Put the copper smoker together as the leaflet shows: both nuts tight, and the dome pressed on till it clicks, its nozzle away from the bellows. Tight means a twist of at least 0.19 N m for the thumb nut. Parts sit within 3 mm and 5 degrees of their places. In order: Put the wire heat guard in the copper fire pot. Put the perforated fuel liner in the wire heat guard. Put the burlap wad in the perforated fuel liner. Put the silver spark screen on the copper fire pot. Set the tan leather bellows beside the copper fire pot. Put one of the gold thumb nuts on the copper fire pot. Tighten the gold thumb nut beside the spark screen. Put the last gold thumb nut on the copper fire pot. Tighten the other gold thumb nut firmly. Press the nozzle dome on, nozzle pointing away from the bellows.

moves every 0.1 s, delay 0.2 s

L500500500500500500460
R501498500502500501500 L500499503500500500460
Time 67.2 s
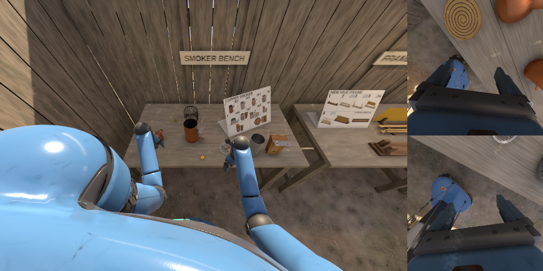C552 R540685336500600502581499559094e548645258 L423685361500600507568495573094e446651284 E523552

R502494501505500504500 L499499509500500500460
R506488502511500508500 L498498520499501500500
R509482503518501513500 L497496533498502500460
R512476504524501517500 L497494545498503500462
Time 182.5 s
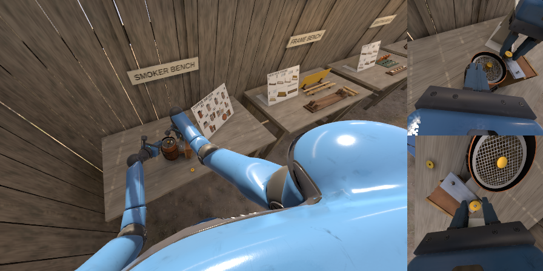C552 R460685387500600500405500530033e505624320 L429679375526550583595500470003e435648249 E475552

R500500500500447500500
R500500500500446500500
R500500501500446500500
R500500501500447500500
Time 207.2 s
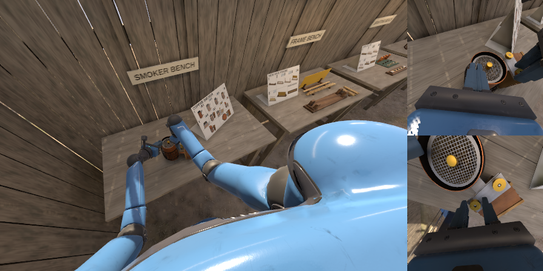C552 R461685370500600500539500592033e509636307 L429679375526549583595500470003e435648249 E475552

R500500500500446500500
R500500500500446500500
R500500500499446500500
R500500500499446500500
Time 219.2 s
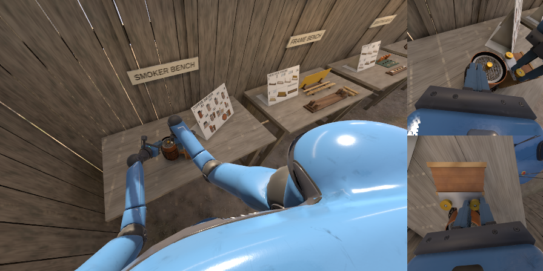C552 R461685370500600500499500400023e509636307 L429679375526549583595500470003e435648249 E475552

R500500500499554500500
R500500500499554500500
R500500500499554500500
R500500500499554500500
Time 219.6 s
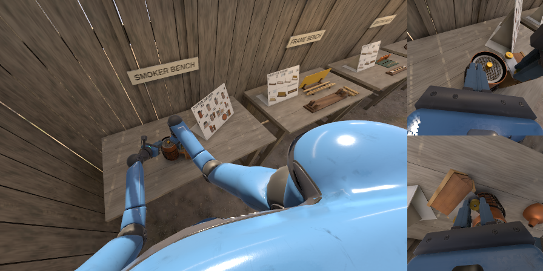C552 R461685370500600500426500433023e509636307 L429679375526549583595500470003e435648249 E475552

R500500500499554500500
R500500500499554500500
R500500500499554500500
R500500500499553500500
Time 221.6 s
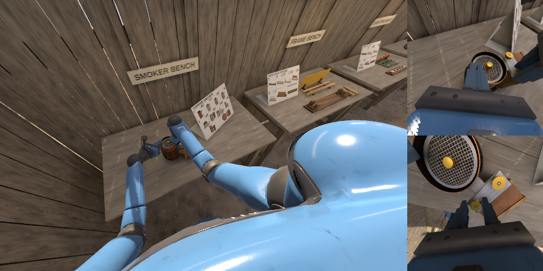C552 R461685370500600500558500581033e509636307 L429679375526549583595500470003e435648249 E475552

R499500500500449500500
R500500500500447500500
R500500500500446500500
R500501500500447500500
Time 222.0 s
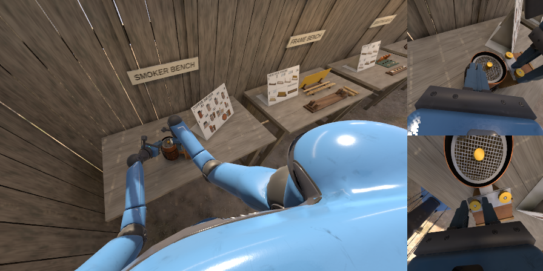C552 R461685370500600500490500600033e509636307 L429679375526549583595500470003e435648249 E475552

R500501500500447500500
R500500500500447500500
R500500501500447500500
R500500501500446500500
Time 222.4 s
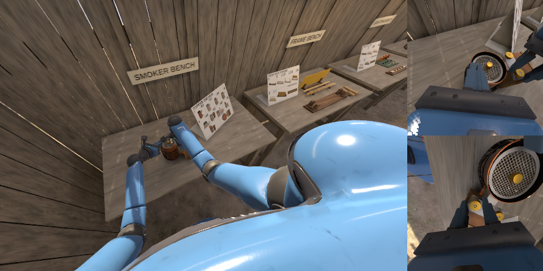C552 R461685370500600500421500561033e509636307 L429679375526549583595500470003e435648249 E475552

R500500500500447500500
R500500500500447500500
R499500500499447500500
R499500500499447500500
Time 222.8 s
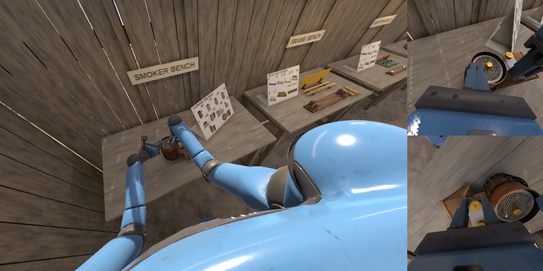C552 R461685370500600500401500484033e509636307 L429679375526549583595500470003e435648249 E475552

R500500500500447501500
R500500500500446501500
R500500501500446500500
R500500501500450500500
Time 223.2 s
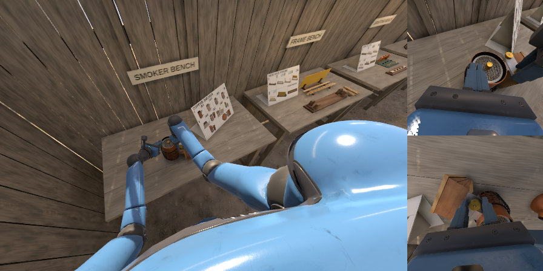C552 R461685370499600499444499417033e509636307 L429679375526549583595500470003e435648249 E475552

R500500500500470500500
R500500500501490500500
hold
R500500500500500500467
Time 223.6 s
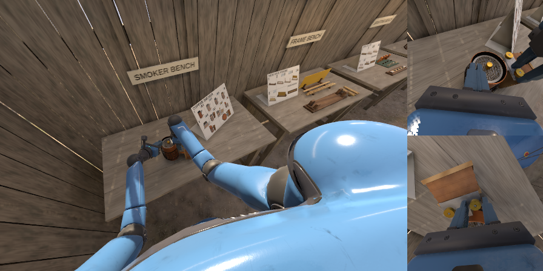C552 R461685370500600500488500401033e509636307 L429679375526549583595500470003e435648249 E475552

hold
hold
hold
hold
hold
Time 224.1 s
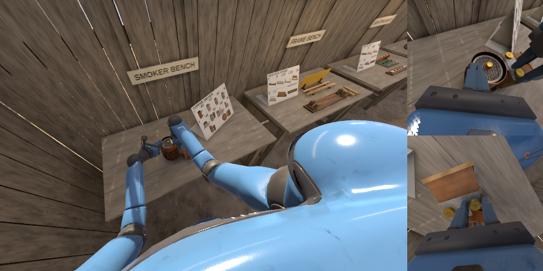C552 R461685370500600500488500401024e509636307 L429679375526549583595500470003e435648249 E475552

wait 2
R500500500500514500500
R500500500500529500500
R500500500500541500500
R500500500500550500500
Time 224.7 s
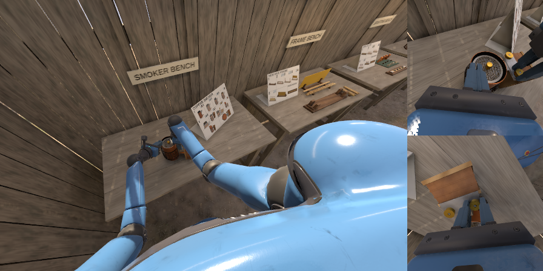C552 R461685370500600500473500404023e509636307 L429679375526549583595500470003e435648249 E475552

R500500500500554500500
R500500500499555500500
R500500500499555500500
R500500500499555499500
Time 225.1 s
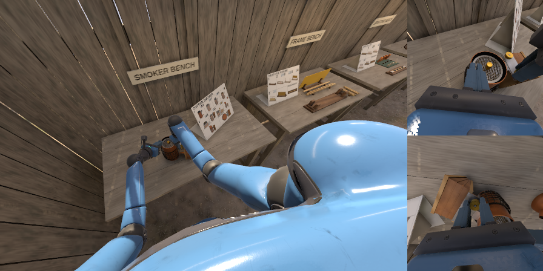C552 R461685370499600500415500448023e509636307 L429679375526550583595500470003e435648249 E475552

R500500500499555499500
R500500500500553500500
R500500500500546500500
R500500500500537499500
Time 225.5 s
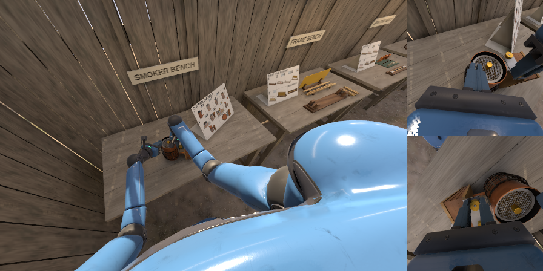C552 R461685370500600499404500529023e509636307 L429679375526550583595500470003e435648249 E475552

R500500500500530499500
R500500500500525500500
R500500500500521500500
R499500500500519500500
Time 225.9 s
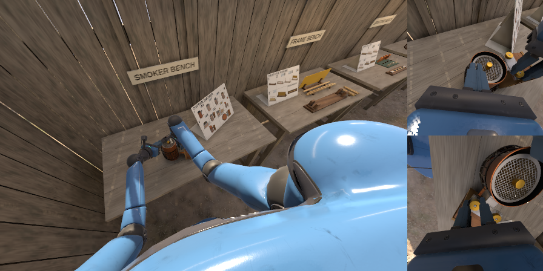C552 R461685370500600500432500574023e509636307 L429679375526549583595500470003e435648249 E475552

R499500500500518500500
R500500501500517500500
R500500501500516500500
R500500501500515500500
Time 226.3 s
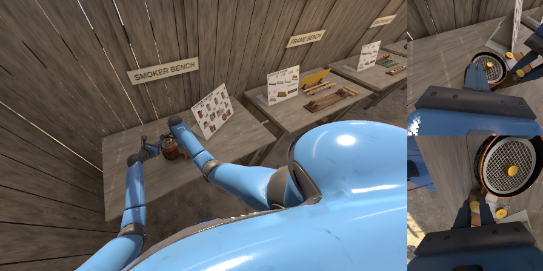C552 R461685370500600500458500591023e509636307 L429679375526549583595500470003e435648249 E475552

R500500501500514500500
R499500501500513500500
R499500501500513500500
R499500501500512500500
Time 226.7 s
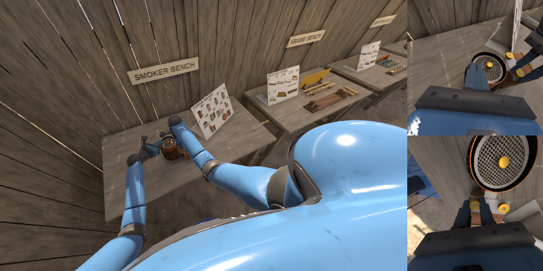C552 R461685370500600500474500597023e509636307 L429679375526549583595500470003e435648250 E475552

hold
hold
hold
R500500500500500500500 L500500501500500500500
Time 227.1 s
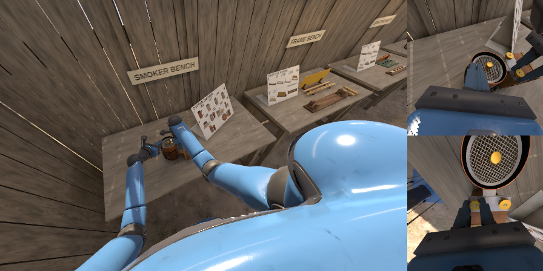C552 R461685370500600499486501599023e509636307 L429679375526549583595500470003e435648250 E475552

hold
hold
hold
hold
R500500501500500500515
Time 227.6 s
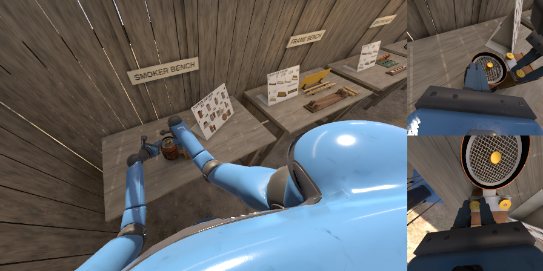C552 R461685370500600499486500599023e509636307 L429679375526549583595500470002e435648249 E475552

hold
hold
hold
hold
R500500499
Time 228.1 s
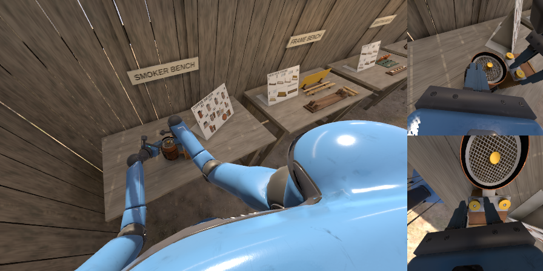C552 R461685370500600499486500599038e509636307 L429679375526549583595500470003e435648249 E475552

hold
hold
hold
R500494500 L500495500500500500511
R501488500 L499490499
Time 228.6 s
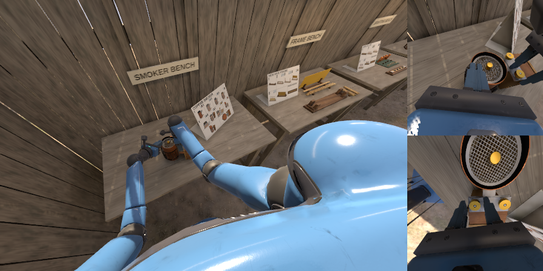C552 R461685370500600499486501599038e509636307 L429679375526549583595500470003e435648249 E475552

R503486500501502502500 L497488498498500501500
R508487498503505505500 L493490495496501502538
R517491496506510512500 L484497489493503505500
R526496495508516518500 L474507482489505508500
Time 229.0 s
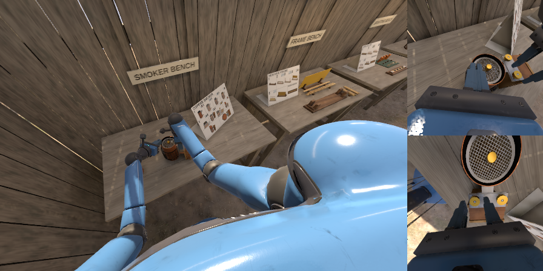C552 R463680369496600502489498599038e511638305 L428675374526552581595501470016e435648249 E475552

R532499494509519523500 L465514476485507510500
R535499493509521527500 L458519472482508511500
R537499492507521529500 L455522469480509511500
R536498492505520530500 L453522468479510511500
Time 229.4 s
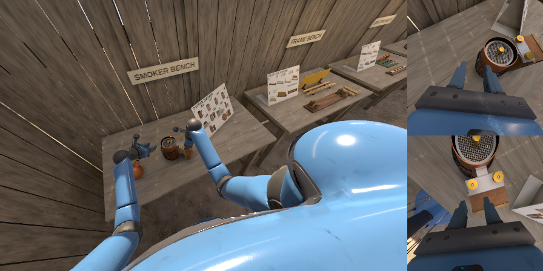C552 R476679367466592520519486597038e529650287 L412681364524571566591507460040e429646252 E475552

R533498493503517528500 L452522468479511510500
R528498495502513524500 L454521469479511509500
R519499497501509517500 L461518473482510507500
R512500498501506511500 L469514478486508506500
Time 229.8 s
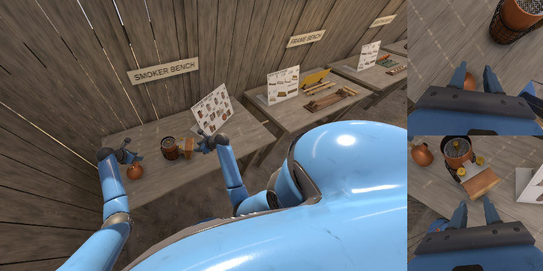C552 R490678364439571536547496588038e541654266 L392690351520591537582505444040e420641260 E475552

R506500499 L478509485490506504500
R502500499500501502500 L487505491493504502500
L494502495
hold
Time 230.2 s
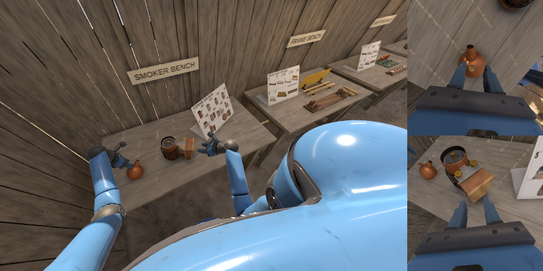C552 R493677363434564540552500585038e542654261 L382695343517596520576500435040e415636264 E475552

hold
L501500500
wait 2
L501500500
L501500501
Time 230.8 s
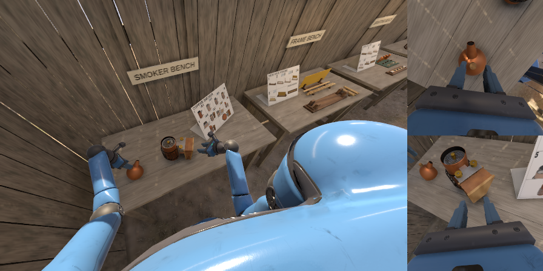C552 R493678363434564540552500585038e542654261 L382695343517597519576500435040e415636264 E475552

hold
L500500500
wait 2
L500506500
L499514501
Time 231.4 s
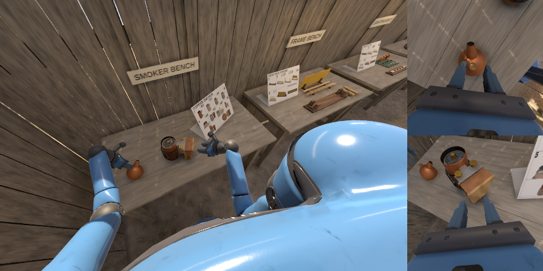C552 R493678363434564540552500585038e542654261 L382695343517597519576500435040e415636264 E475552

L498519501500499501500
L498521501
L499519500
L500514500
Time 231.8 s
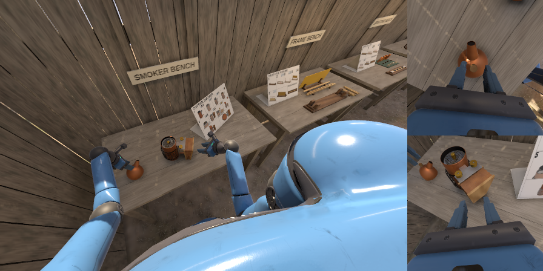C552 R493678363434564540552500585038e542654261 L381702343516597519577500436040e414635265 E475552

L500507500
hold
hold
L500500500501500500460
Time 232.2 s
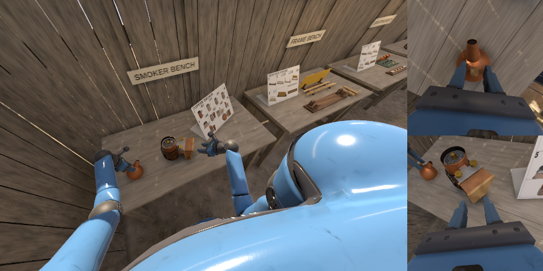C552 R493678363434564540552500585038e542654261 L381707343516597519577500436040e414634266 E475552

hold
L500500499500500500500
hold
hold
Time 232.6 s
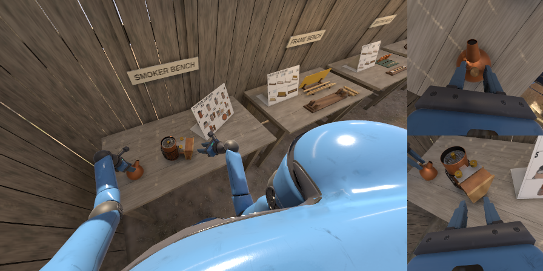C552 R493678363434564540552500585038e542654261 L381707343516597520577500436040e414635265 E475552

hold
hold
hold
hold
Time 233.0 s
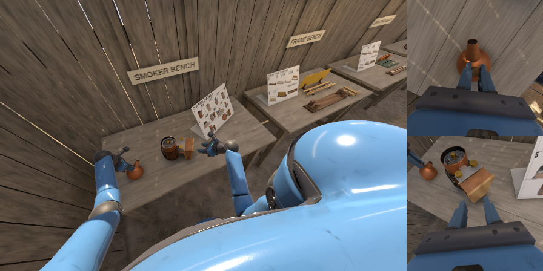C552 R493678363434564540552500585038e542654261 L381707343516597520577500436018e414635265 E475552

hold
L500493501
L501486502500502500500
L504479504500509500500
L508473506500517499500
L512468509500526499500
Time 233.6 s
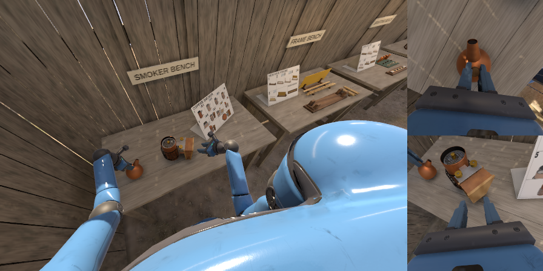C552 R493678363434564540552500585038e542654261 L382702344517597519573500431018e414634266 E475552

L515466510500533500500
L517465512500536500500
L517466512500537500500
L517467511499537500500
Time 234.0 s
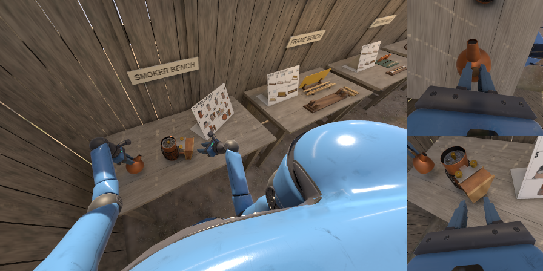C552 R493678363434564540552500585038e542654261 L388687349524597509534500406018e413628274 E475552

L517468511499538500500
L517469511500538499500
L517471511500538499500
L517473510500538500500
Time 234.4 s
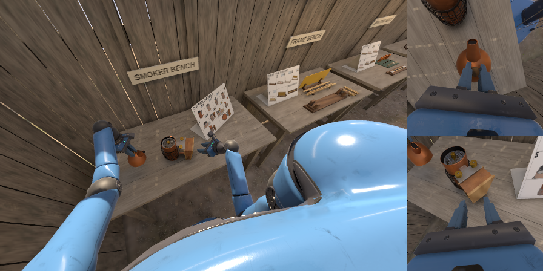C552 R493678363434564540552500585038e542654261 L396674354525597494477500403018e414618284 E475552

L517474510500538500500
L517476510500538500500
L518479510500538500500
L518482510500538500500
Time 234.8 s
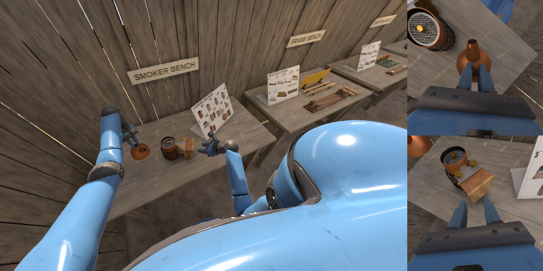C552 R493678363434564540552500585038e542654261 L403663358518597481427500432018e418607294 E475552

L518483510500538500500
L518486510500539500500
L518488510500539500500
L519491510500538500500
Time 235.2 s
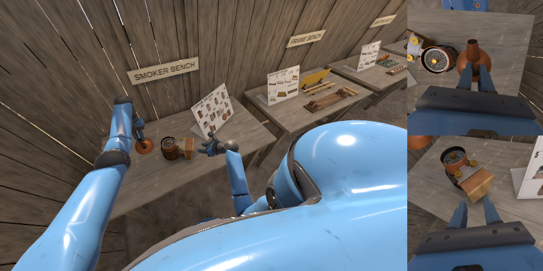C552 R493678363434564540552500585038e542654261 L411656363504597474401500484018e426600300 E475552

L520493510500538499500
L520496509500538499500
L520498510500538500500
L521501509500538500500
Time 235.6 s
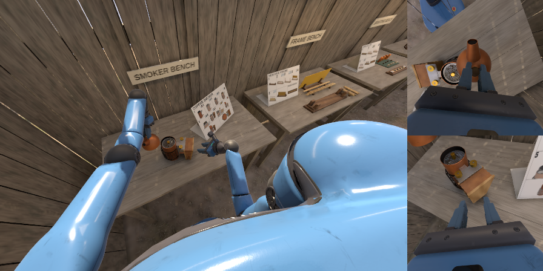C552 R493678363434564540552500585038e542654261 L420653367490597476409500542018e435598302 E475552

L522502509500538500500
L522504509500538500500
L523505508500538500500
L524506508500537500500
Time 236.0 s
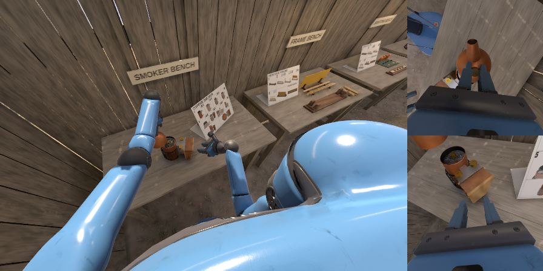C552 R493678363434564540552500585038e542654261 L429654372478597486447500585018e443603300 E475552

L524507508500536500500
L523508507500535500500
L521508506500532499500
L516505505500524499500
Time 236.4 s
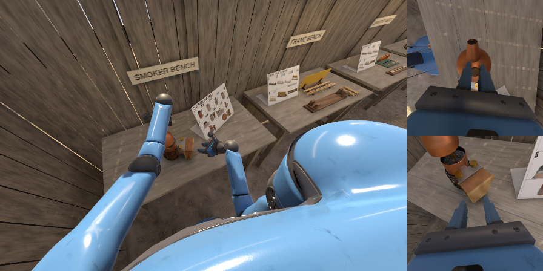C552 R493678363434564540552500585038e542654261 L440657375474596500500500600018e449610296 E475552

L510503503500514500500
L505501501501507500500
hold
hold
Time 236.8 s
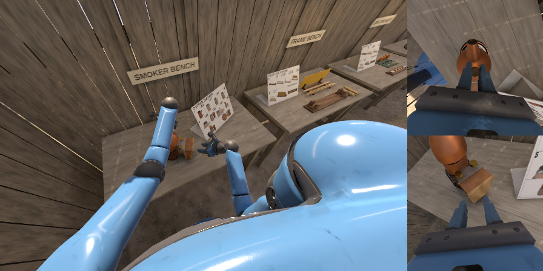C552 R493678363434564540552500585038e542654261 L445659377475597507526500597018e451613294 E475552

L500499500
L500499500
L499499500
L493500501
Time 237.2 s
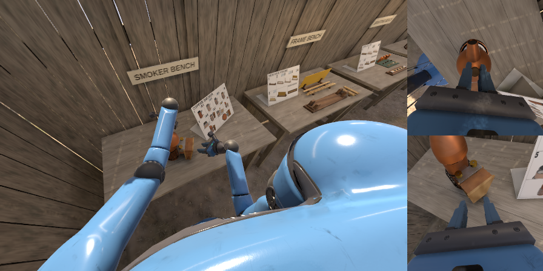C552 R493678363434564540552500585038e542654261 L445659377475597507526500597018e451613294 E475552

L487502502
L487506502
L489510502500499500500
L493511501
